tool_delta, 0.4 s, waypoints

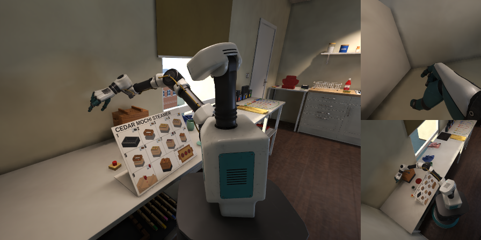R -471 262 887, -58 81 6, -38 -20 -90, 46, tips 15 5 124, 15 89 126, 7 43 74, -10 40 66, -22 38 59. Base. Camera 1399, 0 34 94, 100 -1 0

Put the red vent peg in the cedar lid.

R645536525481497456499t500500500i500500500m500500500r500500500l500500499 B500500500
